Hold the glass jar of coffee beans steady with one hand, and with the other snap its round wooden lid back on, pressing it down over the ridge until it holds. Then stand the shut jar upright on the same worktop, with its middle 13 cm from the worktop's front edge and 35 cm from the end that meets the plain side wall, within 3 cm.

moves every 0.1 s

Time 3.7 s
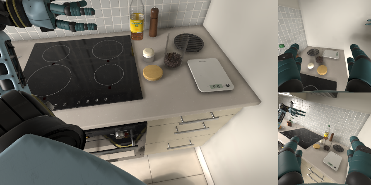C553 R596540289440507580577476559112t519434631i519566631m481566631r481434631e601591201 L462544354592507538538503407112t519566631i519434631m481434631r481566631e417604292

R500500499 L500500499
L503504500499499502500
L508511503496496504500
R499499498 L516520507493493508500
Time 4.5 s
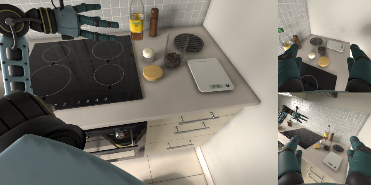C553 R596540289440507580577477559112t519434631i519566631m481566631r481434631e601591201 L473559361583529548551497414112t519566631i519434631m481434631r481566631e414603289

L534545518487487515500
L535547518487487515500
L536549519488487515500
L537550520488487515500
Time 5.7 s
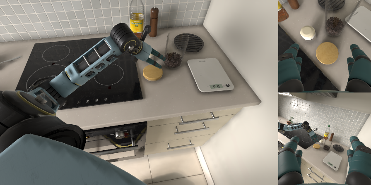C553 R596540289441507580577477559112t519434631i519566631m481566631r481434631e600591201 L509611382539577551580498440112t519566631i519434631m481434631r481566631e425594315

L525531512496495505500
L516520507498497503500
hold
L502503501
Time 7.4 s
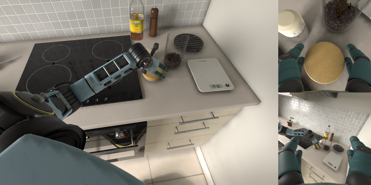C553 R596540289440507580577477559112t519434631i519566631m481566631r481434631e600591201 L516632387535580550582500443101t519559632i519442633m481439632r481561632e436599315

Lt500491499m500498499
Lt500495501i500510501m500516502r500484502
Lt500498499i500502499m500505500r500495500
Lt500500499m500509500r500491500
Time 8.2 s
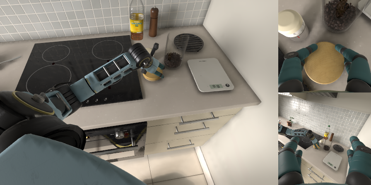C553 R596540289440507580577477559112t519434631i519566631m481566631r481434631e600591201 L516632387535580550582500443026t519526630i519484629m481445632r481554632e436598315

Lm500507498r500495498
Lt500523501m500508498r500493498
Lm500510499r500491499
Lm500510500r500491500
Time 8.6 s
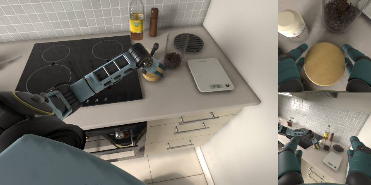C553 R596540289440507580577477559112t519434631i519566631m481566631r481434631e600591201 L516632387535580550582500443081t519549631i519452631m481445629r481555629e436598315

Lm500511501r500490501
Lm500512501r500489501
Lm500513502r500488502
L498499499m500514502r500487502
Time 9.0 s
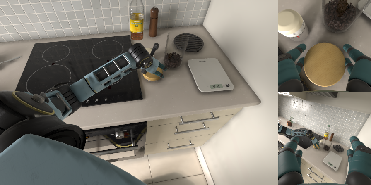C553 R596540289440507580577477559112t519434631i519566631m481566631r481434631e600591201 L516632387535580550582500443084t519550631i519450631m481445629r481555629e436598315

Lr500486502
Lm500515502r500485502
Lm500516502r500484502
L500499499m500517503r500483503
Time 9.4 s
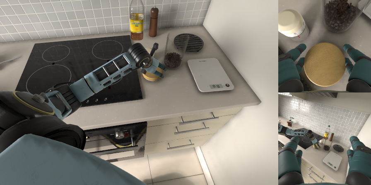C553 R596540289440507580577477559112t519434631i519566631m481566631r481434631e600591201 L516632387535580550582500443084t519550631i519450631m481445630r481555629e435598315

Lm500518503
Lm500519502r500482502
L499499499m500520502r500481502
Lm500520502r500480502
L499492499m500521502r500479502
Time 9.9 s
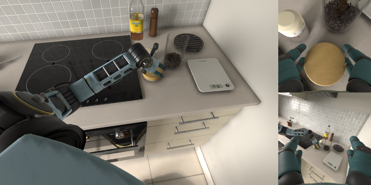C553 R596540289440507580577477559112t519434631i519566631m481566631r481434631e600591201 L516632387535580550582500443084t519550631i519450631m481445631r481555630e435598315

L500482499m500522502r500478502e504498503
L500467499m500523501e504495507
L501454500500502500500m500524501r500477501e506491512
L502445501500504501500m500525501r500476501
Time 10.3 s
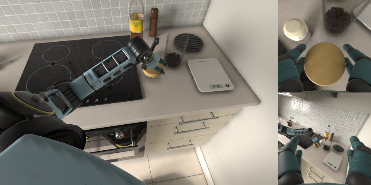C553 R596540289440507580577477559112t519434631i519566631m481566631r481434631e600591201 L516623387535580550582500443084t519550631i519450631m481445631r481554631e436597316

L504439502500507500500
L504437503500509500500m500526500r500475501
L505435504500511500500m500527500r500474500e513477521
L507438506500514500500m500528500e518476522
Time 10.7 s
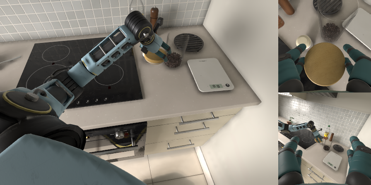C553 R596540289440507580577477559112t519434631i519566631m481566631r481434631e600591201 L518603388539580546576500435084t519550631i519450631m481446631r481554631e438590323

L512443510500516500500m500528500r500473500
L516456514500518500500m500529499r500472500
L519471517500518500500m500530499r500471500
L518485517500516500500
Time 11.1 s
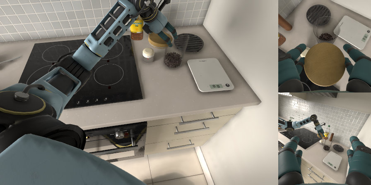C553 R596540289441507580577477559112t519434631i519566631m481566631r481434631e600591201 L523587392547580537562500422084t519550631i519450631m481446630r481554631e446582330

L516492514500513499500m500531499r500470500
L510496509501509499500m500532499r500469499
L505498504m500533499
Lr500468499
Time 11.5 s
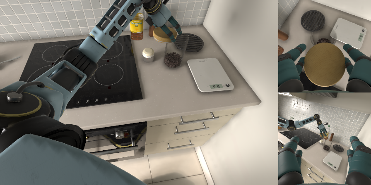C553 R596540289440507580577477559112t519434631i519566631m481566631r481434631e600591200 L528585396552580531552500414084t519550631i519450631m481446630r481554631e450578332

Lm500534498r500468499
Lm500535498r500467499
Lr500466499
Lm500536498
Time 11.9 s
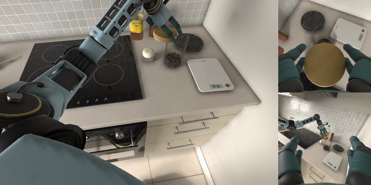C553 R596540289440507580577477559112t519434631i519566631m481566631r481434631e600591201 L528585396552580531551500414084t519550631i519450631m481446630r481554631e451578332

Lm500537497r500465498
L504500503m500538497r500464498
L513500509500500499500t500502500i500498500m500537498r500465499
L524501516501500498500t500508500i500492500m500532501r500471502
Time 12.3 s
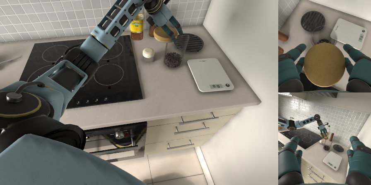C553 R596539289440507580577477559112t519434631i519566631m481566631r481434631e601591201 L530585397552579531551500414084t519550631i519450631m481445630r481554630e452577332

L533502522m500532502
L536502523502500497500m500531502r500472503
L534501522r500473503
L526502516502499498500m500530502r500474503
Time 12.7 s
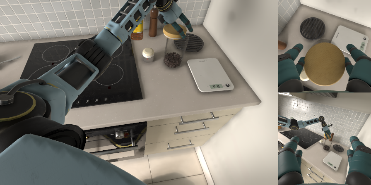C553 R596540289441507580577477559112t519434631i519566631m481566631r481434631e600591200 L541587405554578531551499414099t519558631i519443631m481445632r481554632e463571334

L517504510502499498500m500529502r500474502
L509507505r500474502
L503509502m500528502r500475502
L500510500m500527502r500476502
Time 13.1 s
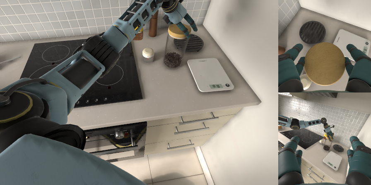C553 R595539289440507580577477559112t519434631i519566631m481566631r481434631e600591200 L546589408555577533552500414099t519558631i519443631m481445632r481555632e468569333

L499511499t500502500i500498500m500525502r500478502
L499509499i500497500m500524502r500480502
Lt500502500m500522503r500481503
Lr500482503
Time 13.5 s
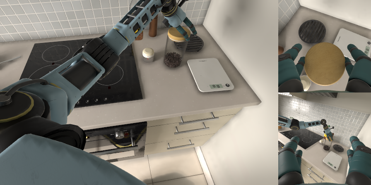C553 R596540289440507580577477559112t519434631i519566631m481566631r481434631e600591200 L546592408555577533552500414104t519560631i519440631m481445633r481555632e468571333

Lm500520502r500483503
Lm500519502r500483502
Lm500518501r500484502
Lm500517501r500484502
Lm500516501r500485502
Lm500515502r500486502
Lm500514502r500487502
Lm500513502r500488502
Lm500512501r500489501
Lm500511501r500490501e505501498
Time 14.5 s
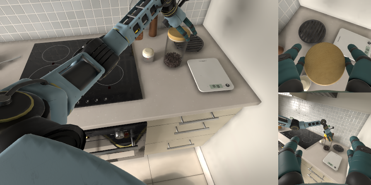C553 R596539289440507580577477559112t519434631i519566631m481566631r481434631e600591200 L546592408555577533552500414105t519560631i519439631m481444632r481556632e468571333

L498500498r500491501
Lt500506500i500494500m500503503r500498503
Lm500501503r500500503
Lt500504500i500496500m500500503r500501502
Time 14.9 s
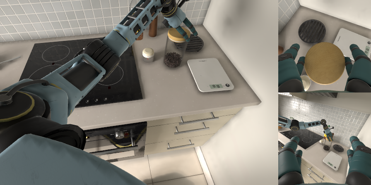C553 R595540289440507580577477559112t519434631i519566631m481566631r481434631e600591200 L546592408555577533552500414112t519566631i519434631m481443634r481558634e468572332

Lm500499501r500502501
L498499499501500499500m500497500r500503500
L498499498503500496500m500496499r500503499
L497499498505500492500m500494498r500505498
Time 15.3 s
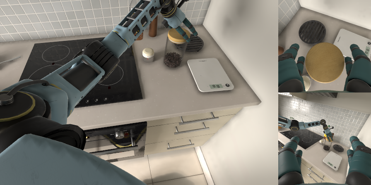C553 R595540289440507580577477559112t519434631i519566631m481566631r481434631e600591200 L545592408557575535552500414112t519566631i519434631m481440634r481562634e467572332

L496499497507501488500m500494497r500505497
L495499497508501486500
L494504496509501485500
L493510495510500484500
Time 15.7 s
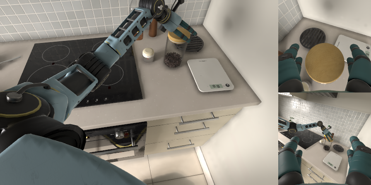C553 R596540289440507580577477559112t519434631i519566631m481566631r481434631e600591201 L544592407568561540551500414112t519566631i519434631m481435631r481566631e460581330

L491523493511500482500
L490533492512500480500
L493539494512501479500
L497540497512501479500e493531472
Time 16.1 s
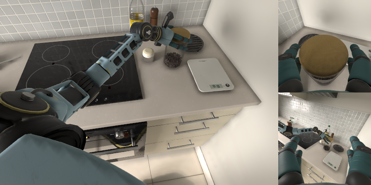C553 R596539289440507580577477559112t519434631i519566631m481566631r481434631e600591201 L543602405580539546550500414112t519566631i519434631m481434631r481566631e451593323

L500539500512500480500e505525476
L502537502511499482500e515521478
L502530502509498485500e520515483
L501523501507498489500e521510487
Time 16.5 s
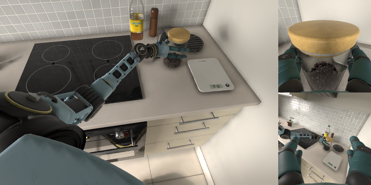C553 R596540289440507580577477559112t519434631i519566631m481566631r481434631e600591201 L544613406585517550550500414112t519566631i519434631m481434631r481566631e454601315

L500513500e515505492
Le509502497
L499501499501500499500
Lt500493500i500507500m500507500r500492500
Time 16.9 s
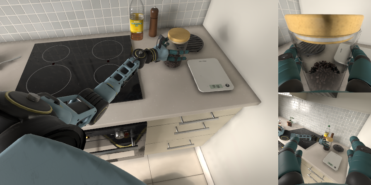C553 R596540289440507580577477559112t519434631i519566631m481566631r481434631e600592201 L544616406585512551551500414112t519566631i519434631m481434631r481566631e457602313

Lt500488500i500512500m500512500r500487500
Lt500489500i500512500m500511500r500488500
Lt500499500i500511500m500511500r500489500
L499499499t500494502i500511503m500511503r500489503
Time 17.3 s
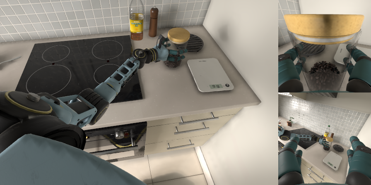C553 R596540289440507580577477559112t519434631i519566631m481566631r481434631e600592200 L544616406585512551551500414098t519558631i519444631m481444631r481556631e457602313

Lt500478502i500533502m500533502r500467502
Lt500462499i500553495m500553495r500446494
Lt500461498i500558491m500557491r500442490
Lt500464498m500558490
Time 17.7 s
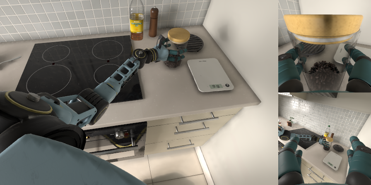C553 R596540289440507580577477559112t519434631i519566631m481566631r481434631e600592201 L544616406585512551551500414092t519553632i519445632m481445632r481553632e457602313

Lm500558491
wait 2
R491502508496501498500t500507500i500493500m500493500r500507500 L499488496
R483505517492502497500t500512500i500488500m500488500r500512500 L499476490
R472509528487503495500t500511500i500489500m500489500r500511500 L500465476500503499500
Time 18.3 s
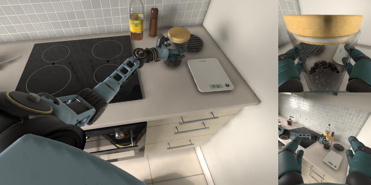C553 R593541291441511580577478560103t519441632i519560632m481560632r481440632e601590201 L543614405585513551551500414092t519553632i519445632m481445632r481553632e454602313

R464511533484504494500t500511499i500489499m500489499r500511499 L500463461500505499500
R459512538481504493500t500511500i500489500m500489500r500511500 L501471445500508499500
R457513541480505492500t500511500i500489500m500489500r500511500 L501482436500509499500
R457514543480505492500t500512500i500488500m500488500r500512500e506473546 L502490432500510499500
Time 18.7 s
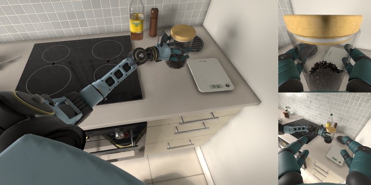C553 R581545304446532578578485561075t519455631i519547631m481547631r481453631e605583209 L544604390588512545546500411092t519553632i519445632m481445632r481553632e443604309

R457515544480505491500t500511500i500489500m500489500r500511500e500473553 L503494431500511500500
R457515544480506492500t500503500i500495500m500495500r500505500 L503495431500511500500
R456514544479506491500t500515497i500478496m500478496r500522496 L503495431501511500500e480509475
R456514543479506491500t500504499i500494499m500494499r500506499 L502495434501511499500e483507476
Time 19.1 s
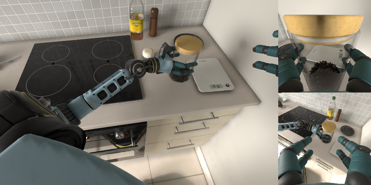C553 R568551320454554570580492559052t519466631i519534631m481534631r481466631e605574226 L545603367593513535535500406092t519553632i519445632m481445632r481553632e434607301

R456514543480505491500t500516496i500476494m500476494r500524494 L502495438500510499500e485505478
R456516544481505492500t500495501i500506501m500506501r500494501 L502496450500508499500e488503483
R458519545483505493500 L501497461500506500500
R461522543487504494500 L501498477
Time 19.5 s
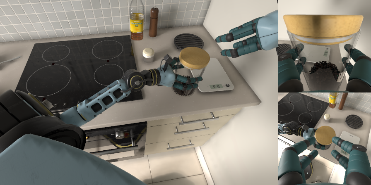C553 R554557335462573557583499556042t519470630i519528630m481528630r481472630e596562246 L545602349596512526527500404092t519553632i519445632m481445632r481553632e429609294

R467524540491503496500t500496501r500493501 L500498488
R474522531
R482518523
R490510512i500501500m500501500
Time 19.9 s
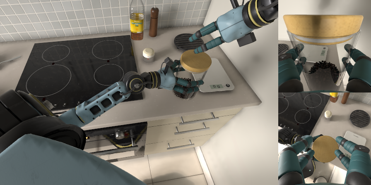C553 R544565347466579551584501554051t519466631i519533631m481533631r481466631e586558255 L546602347596512525525500403092t519553632i519445632m481445632r481553632e429609292

L501498497500501500500
hold
R499500498 L500498498
hold
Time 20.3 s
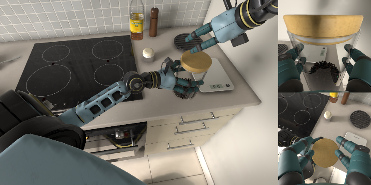C553 R543566349467579552584500554052t519466631i519534631m481534631r481466631e584558256 L546602346596512524524500403092t519553632i519445632m481445632r481553632e428609293

hold
R500499498
hold
R501498496 L501498498
hold
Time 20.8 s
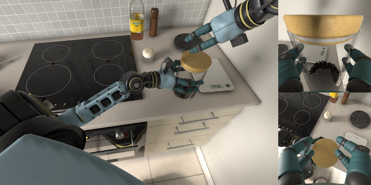C553 R543566349467579552584500554052t519466631i519534631m481534631r481466631e584558256 L546602346596512524524500403092t519553632i519445632m481445632r481553632e428609293

hold
hold
hold
R500510499
R501520500
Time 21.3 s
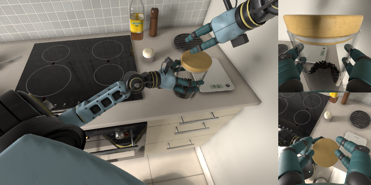C553 R543567349467579552584500554052t519466631i519534631m481534631r481466631e585559256 L546602346596512524524500403092t519553632i519445632m481445632r481553632e429609293

R501525501
R501522500
R501516499500500499500
R500512498
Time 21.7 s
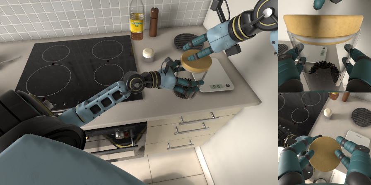C553 R543575349467579552584500554052t519466631i519534631m481534631r481466631e585563255 L546602346596512524524500403092t519553632i519445632m481445632r481553632e429609293

R500510498e498508499
R500509498
R500508498 L500497498
hold
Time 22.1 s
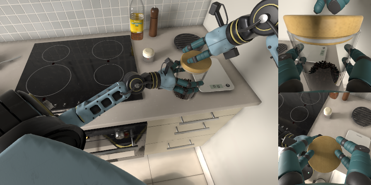C553 R544577349467579552584500554052t519466631i519534631m481534631r481466631e585564254 L546603346596512524524499403092t518553632i519445632m481445632r481553632e429609293

Rm500501501
hold
Rr500500501
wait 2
R500501498m500501501
R500496498t500494500i500506500m500507501r500494501
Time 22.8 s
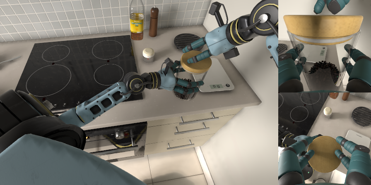C553 R544576349467579552584500554052t519466631i519534631m481534631r481466631e585564254 L546603346596512524524499403092t518553632i519445632m481445632r481553632e429609293

R500490498i500507500m500509501r500492501
R500484498m500510500r500491500
R500478498t500486500i500515500m500522499r500480499
R500475498t500476500i500525500m500526499r500475499
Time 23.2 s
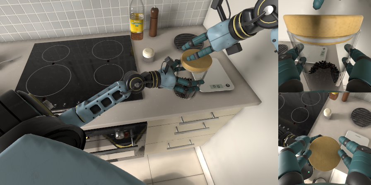C553 R544572349467579552584500554069t519457631i519542631m481545632r481456632e584561255 L546602346596512524524500403092t519553632i519445632m481445632r481553632e429609293

R500482498t500477499i500524500m500522499r500478499 L500500498500504500500
Rt500486499m500512499 L500500498500509500500
Rr500494500 L500500500500514501500
Rm500501500 L499499501501518501500
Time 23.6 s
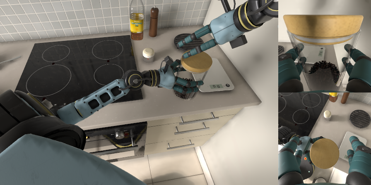C553 R544568350467579552584500554112t519434631i519566631m481566631r481434631e584559256 L546602346598512516516499401092t519553632i519445632m481445632r481553632e427606298

L499499501501520500500
L499497500501520500500
L500497499501517499500
L500497499501513500500
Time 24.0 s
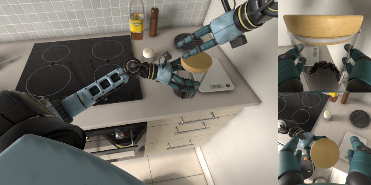C553 R544568349467579552584500554112t519434631i519566631m481566631r481433631e584559256 L546602346599512494494500400092t519553632i519445632m481445632r481553632e430604304

hold
L500497498500503500500
hold
L500498498
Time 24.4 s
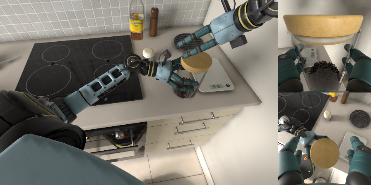C553 R544568349467579552584500554112t519434631i519566631m481566631r481433631e584559256 L546602346599512488488500401092t519553632i519445632m481445632r481553632e432604305

hold
hold
R500509498
R500518498500501501500
R500524498
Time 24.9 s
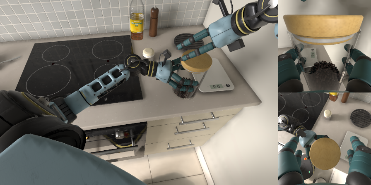C553 R543571349467579552584500554112t519434631i519566631m481566631r481433631e585560256 L546602346599512488488500401092t519553632i519445632m481445632r481553632e432604305

R501523498
R500520498
R500517498
R499512498
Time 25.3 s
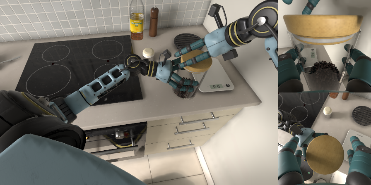C553 R544579349467579552585500553112t519434631i519566631m481566631r481434631e585564254 L546602346599512488488500401092t519553632i519445632m481445632r481553632e432604305

hold
R500501498
Rt500506500i500494500m500493500r500506500
Rt500512500i500488500m500487500r500512500
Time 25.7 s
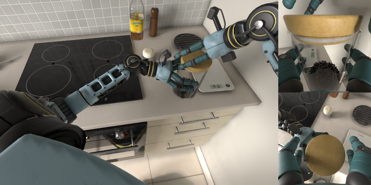C553 R543580350467579552585500553109t519438631i519563631m481563631r481437632e585565254 L546602346599512488488500401092t519553632i519445632m481445632r481553632e432604305

Rt500512500i500488500m500488500
Rt500507500i500490500m500490500r500510500
Rt500505500i500496500m500501500r500498500
Rt500501500i500499500m500497501r500501500
Rt500509501i500487501m500483502r500516502
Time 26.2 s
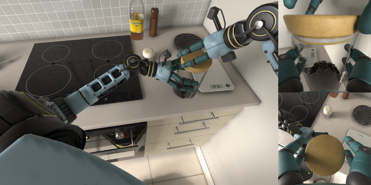C553 R543580350467579552585500553088t519448631i519552631m481557631r481442631e585565254 L546602346599512488488500401092t519553632i519445632m481445632r481553632e432604305

Rt500521500i500467499m500463500r500536500
Rt500533497i500451491m500445492r500553493
Rt500493499i500510499m500494500r500505500
Rt500481500m500494500r500504499
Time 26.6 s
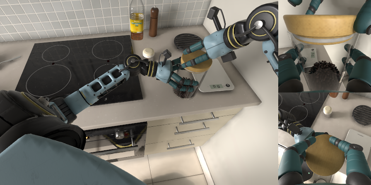C553 R543580350467579552585500553032t519471631i519519630m481556631r481446632e585565254 L546602346599512488488500401092t519553632i519445632m481445632r481553632e432604305

Rm500492500r500505499
Rm500490501r500507500
Rm500489501r500508501
Rm500488501r500509501
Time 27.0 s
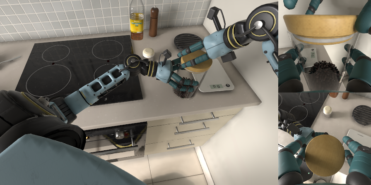C553 R543580350467579552585500553084t519450631i519550631m481556630r481445630e585565254 L546602346599512488488501401092t519553632i519445632m481445632r481553632e432604305

Rm500487501r500510501
Rm500486501r500511501
Rm500485501r500512501
Rm500484502r500513502
Rm500483502r500514502
Rm500482502r500515502
R500497497m500481502
R500495497m500480502r500516502
R499494497m500479502r500517502
R498493497m500478502r500518502
